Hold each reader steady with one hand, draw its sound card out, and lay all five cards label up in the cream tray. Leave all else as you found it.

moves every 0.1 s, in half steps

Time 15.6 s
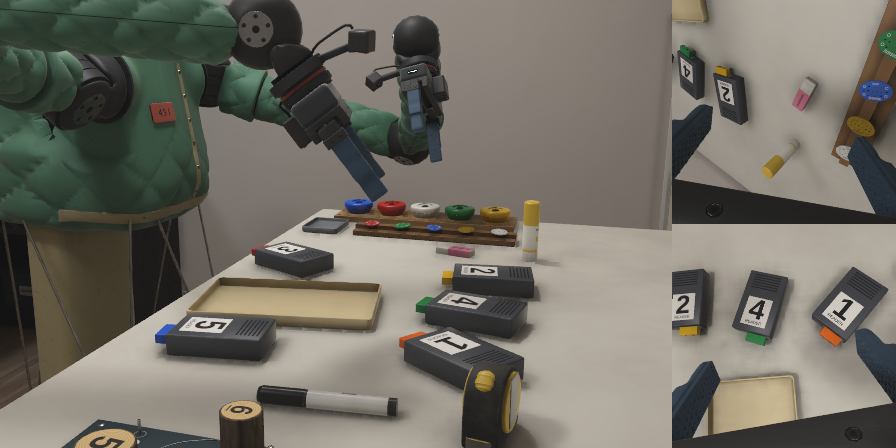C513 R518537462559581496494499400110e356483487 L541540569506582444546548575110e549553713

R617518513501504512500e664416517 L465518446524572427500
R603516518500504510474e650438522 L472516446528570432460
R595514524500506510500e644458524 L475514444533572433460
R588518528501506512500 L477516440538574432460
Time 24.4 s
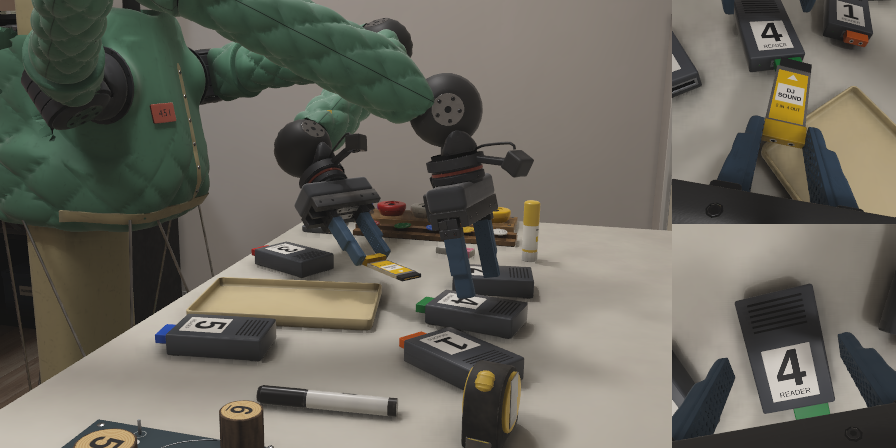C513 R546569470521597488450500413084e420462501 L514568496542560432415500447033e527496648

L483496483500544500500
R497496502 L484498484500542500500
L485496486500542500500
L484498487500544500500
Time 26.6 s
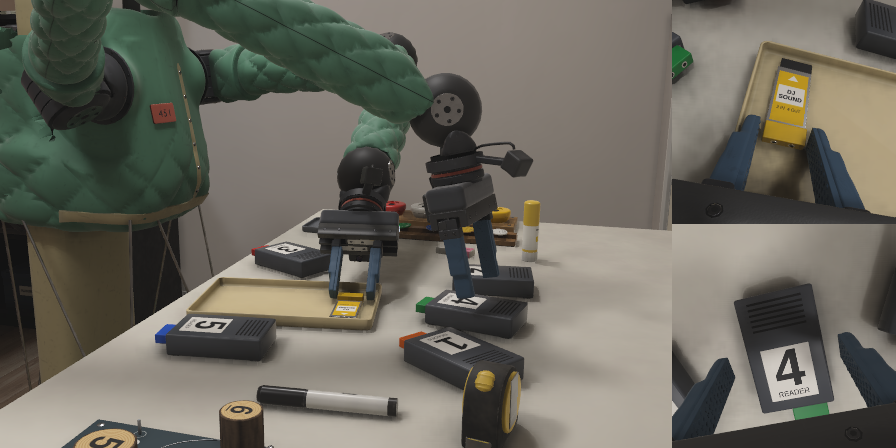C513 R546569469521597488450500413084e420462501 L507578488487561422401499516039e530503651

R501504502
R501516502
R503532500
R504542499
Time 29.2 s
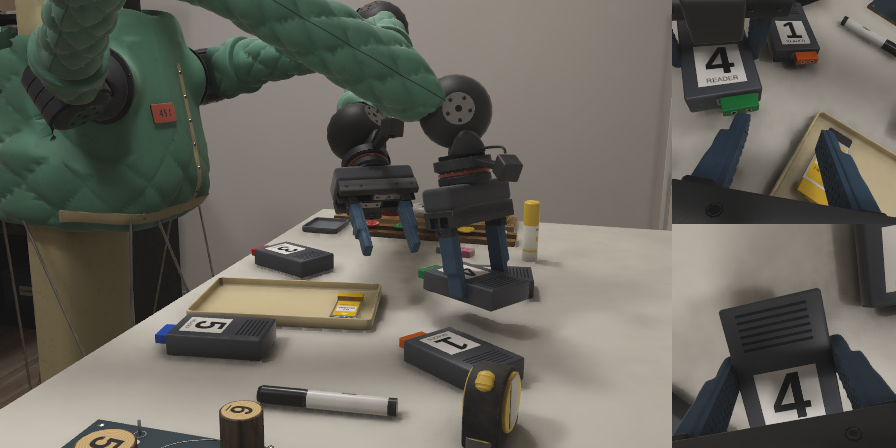C513 R545570467514597481421499439069e426458506 L521561484521560423404500474054e524487647

R493492500500518500500e518524497 L544480493500456500500
Re515528494 L541482493500458500500
L537484494502464499500
L530486498500472497500
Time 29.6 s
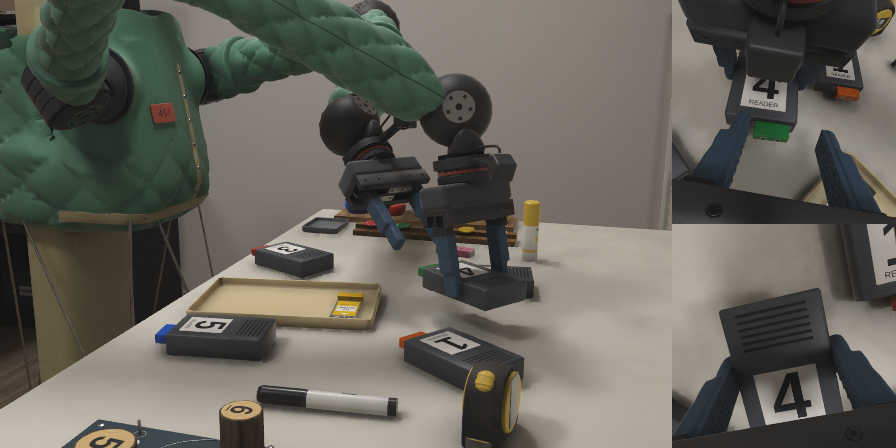C513 R545569466513597481418500443069e426458506 L530558482541561432414500448054e520487642

L517490500499482498500
hold
L502496503
hold
hold
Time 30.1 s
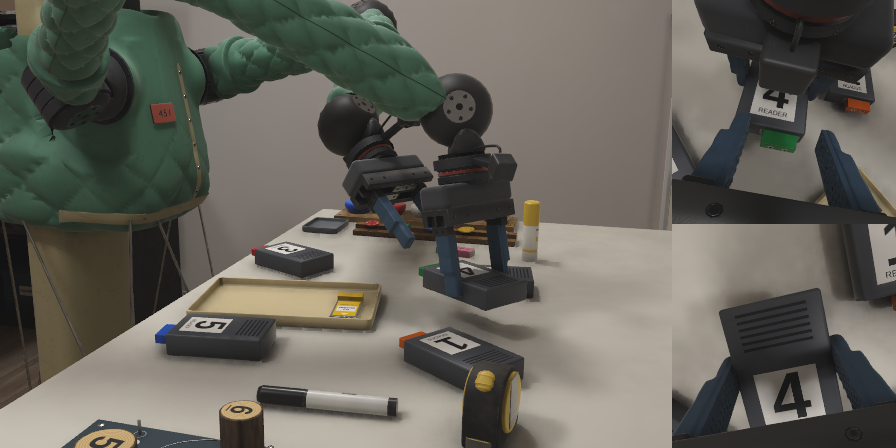C513 R545569467513597481418500443069e426458506 L531558482545560434417500444054e518487640

hold
hold
L498504501
L500514500
L502528496
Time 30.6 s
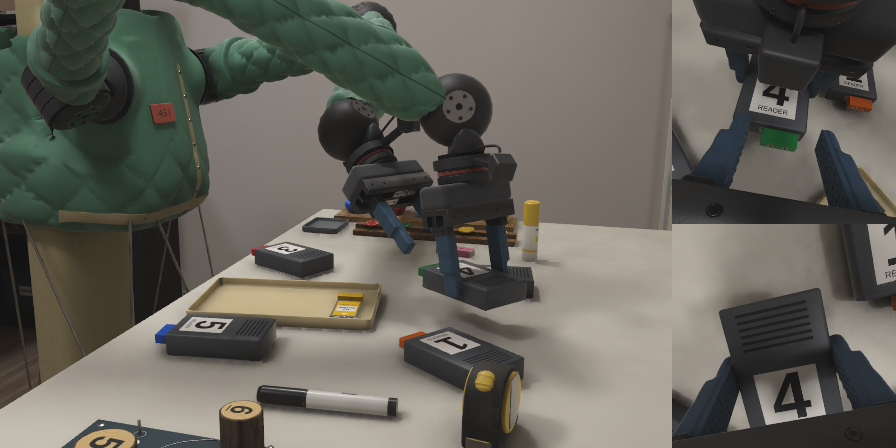C513 R545569466513597481418500443069e426458506 L532560481545560434417500444054e518488639

L504536495
L502532496
L500522500
hold
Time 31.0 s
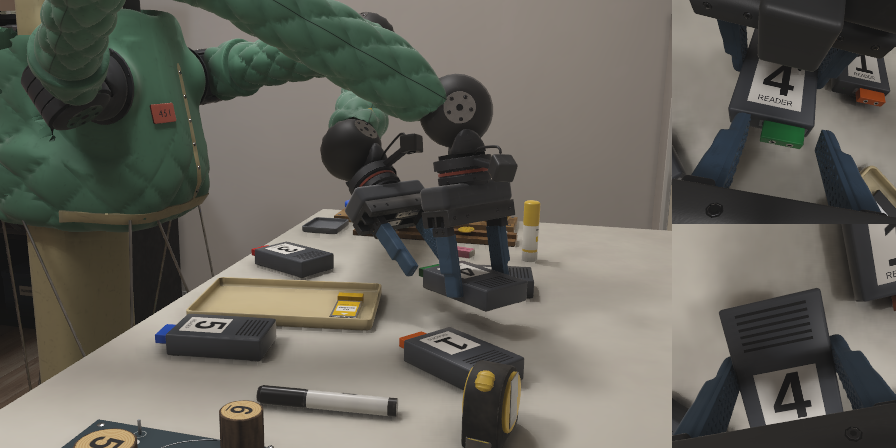C513 R545569466513597481418500443069e426458506 L532567480545560434417500444054e517493638

L500500503
hold
L500498503500500500468
hold
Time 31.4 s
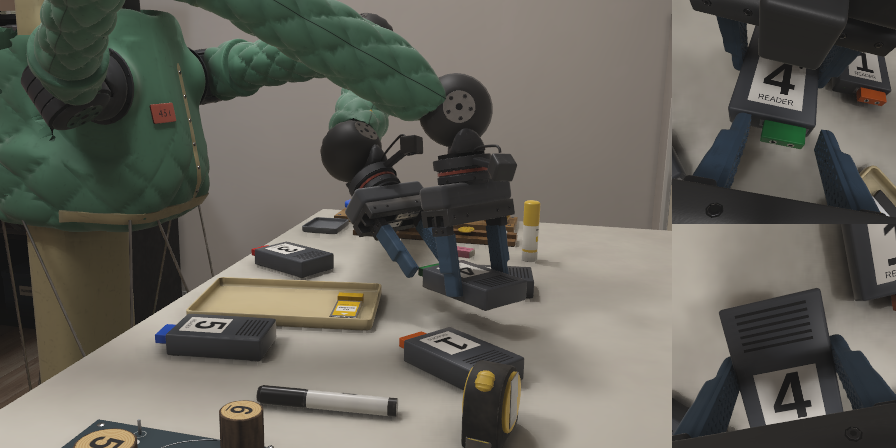C513 R545569466513597481418500443069e426458506 L532567480545560434417500444041e517494637

hold
hold
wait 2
L494496509
L490496517
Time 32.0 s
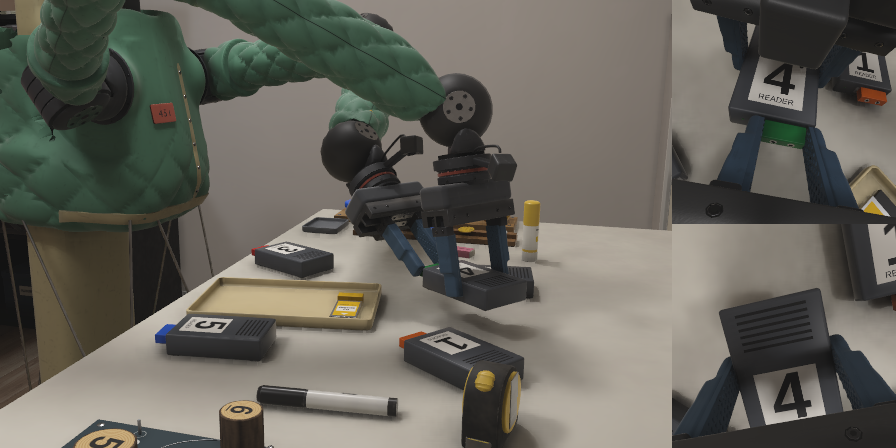C513 R545569467513597481418500443069e426458506 L532567480545560434417500444033e518494638

L479496529e504502502
L471496542e509494509
L462494554
L458496559
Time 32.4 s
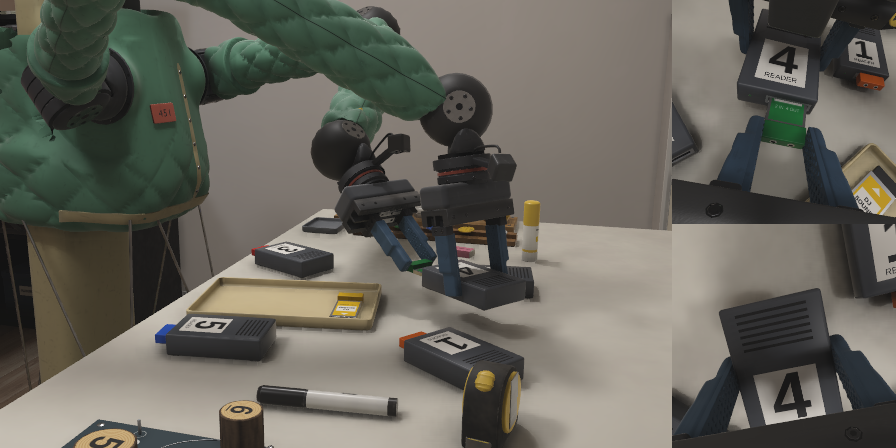C513 R545569467513597481417500444069e426458506 L528567486545559433417500444033e521490642

L460496558
L464498550
L475496534
L483496521
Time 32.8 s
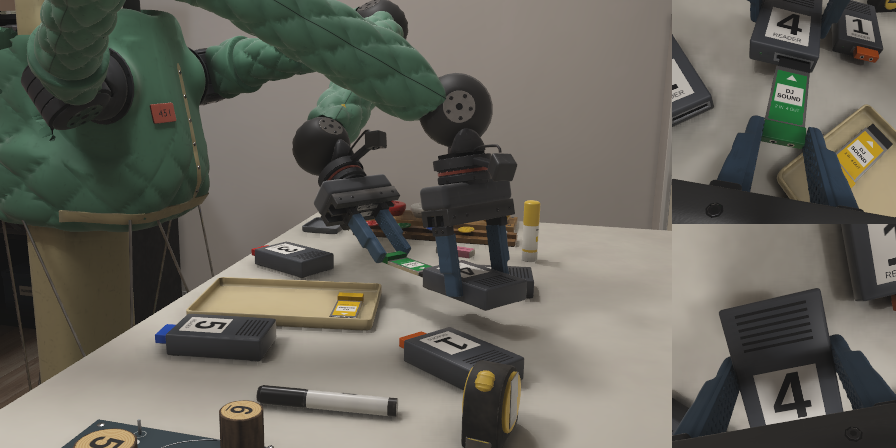C513 R545569467513597481418500443069e426458506 L521567496545560434417500444033e524487648

L494496512
hold
hold
hold
R500494503499496498500 L488496501500504500500
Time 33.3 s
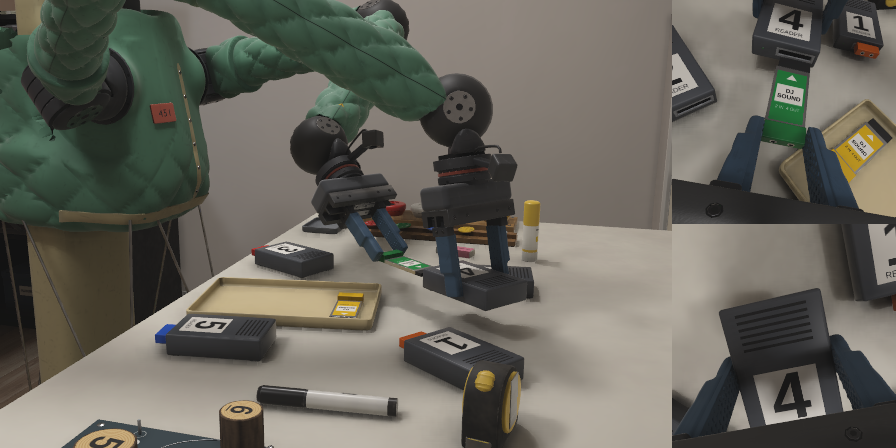C513 R545569466513597481418500443069e426458506 L521567497545560434417500444033e525486648

R501494504499492498500 L477496499500512500500
R502496506500482500500 L459498494500524500500
R503496508500472500500 L447498491500534500500
R503496508500466500500 L433500488500542500500
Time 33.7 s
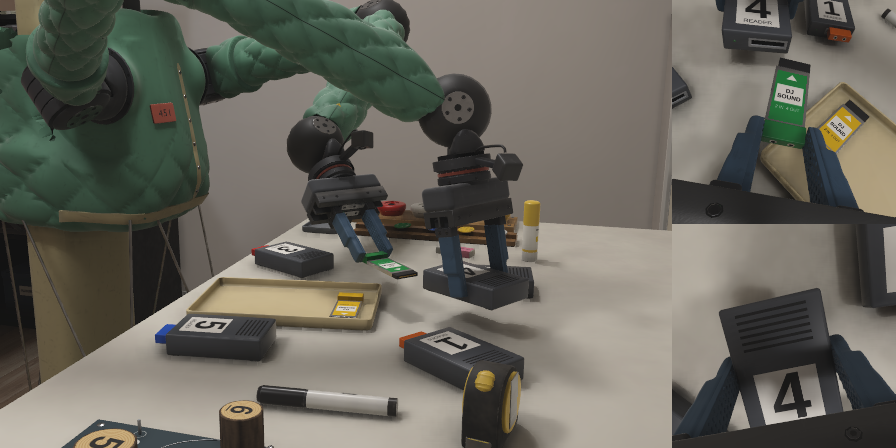C513 R546570467515597482425500434069e425460505 L513567496535560428410500457033e525486649

R506494508499462498500 L430500488500546500500
R506496508499464498500 L427500490500548500500e489492488
R503502508500468500500 L428498492498546501500e479478481
R502514506500476500500 L425500491500546503500e467468470
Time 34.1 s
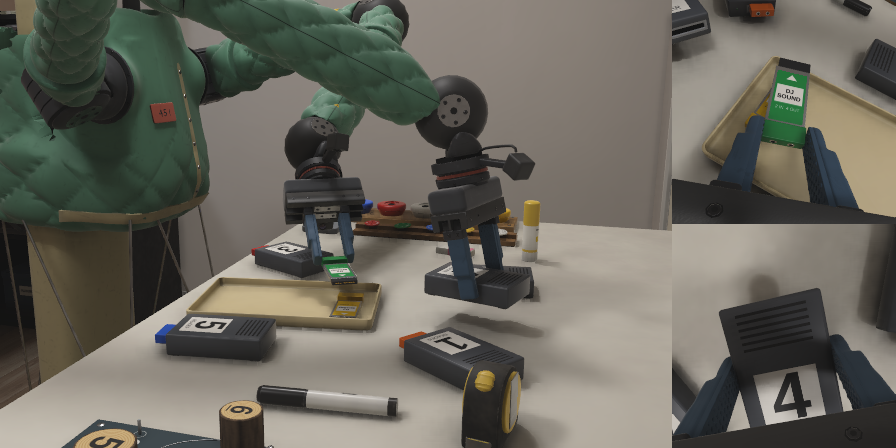C513 R547570468520597486444500417069e422463502 L499567493510560421401501488033e524483649

R502526506500484500500 L428504492501544502500
R501532504 L443514496500536500500e453466457
R498532504 L458524500500526500500e464488462
R498524504 L476538504500514500500
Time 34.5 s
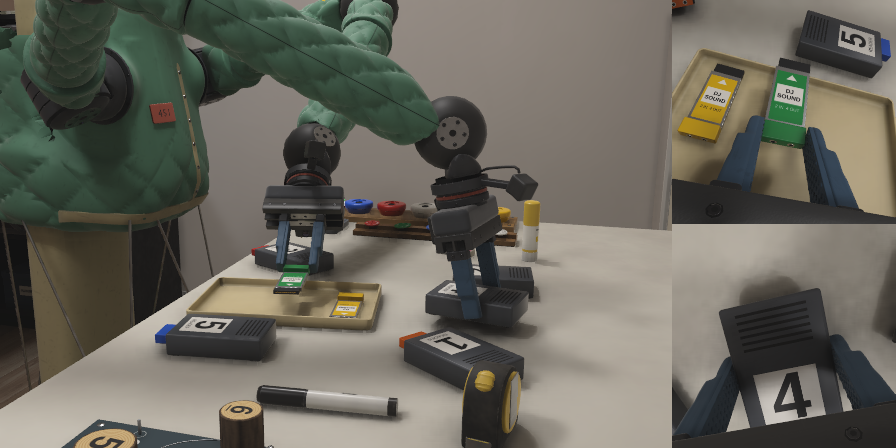C513 R547577469521597488450500414069e423467501 L488570491490561421401500513033e519477645

R500514503500500500515 L489542505
R500504503 L495536506
L496520505500500500510
R497494502 L495508506500500500506
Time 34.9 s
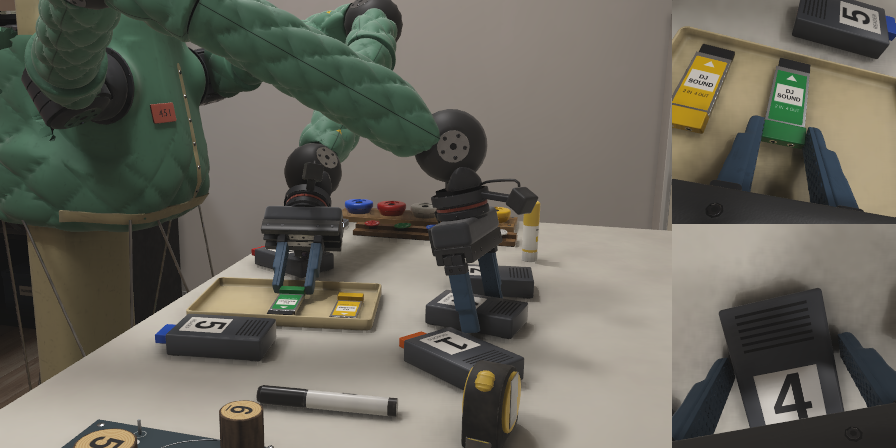C513 R547580469521597488450500414084e424468500 L487577491488561421401500515033e521485644

hold
L496500505
hold
hold
hold
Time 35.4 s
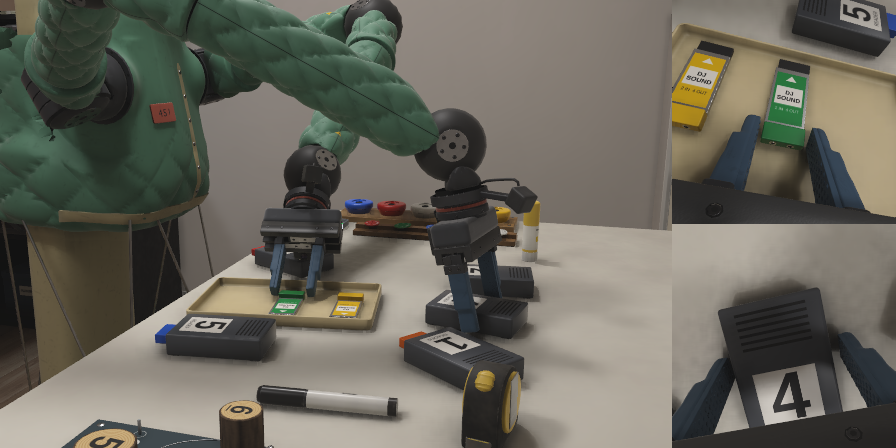C513 R547579469521597488450500414084e424468500 L487578491488561421401500515039e521485644

hold
hold
hold
R497494502 L496500505
L495500506
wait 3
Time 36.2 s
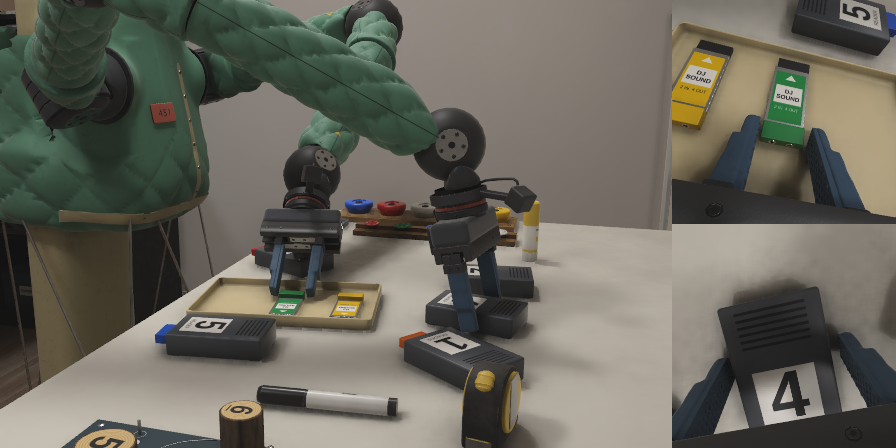C513 R547579469521597488450500414084e423468500 L487578491488561421401500515039e521486644

R498486501 L496488505e484490484
R498476501 L498474504e485482489
R497458500 L502452503500498500500e493484497
R495448493500504500500 L510436500500492500500e501490504
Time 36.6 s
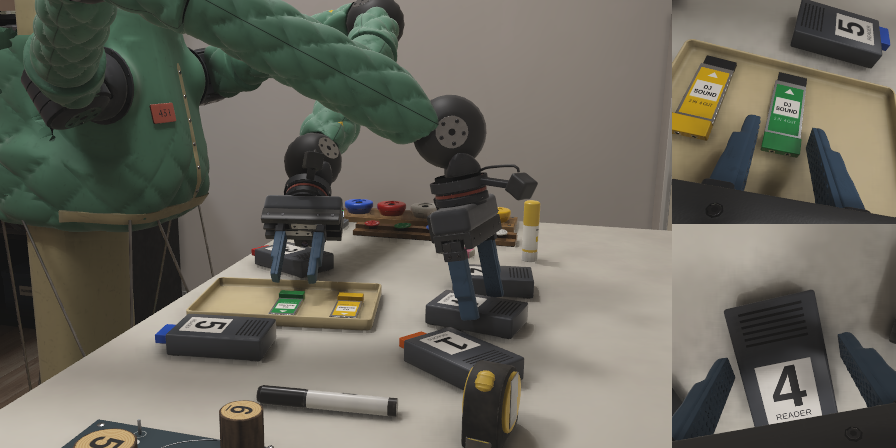C513 R547574468521597488450500414084e422467500 L488572491489561421401500514039e522484646

R487454470500512500500 L533440494501482502500e500498500
R479466442501522502500 L554452486503472500515
R467484411501532502500e508534490 L571468479504464499500
R461494393501538502500 L583476476504458499500
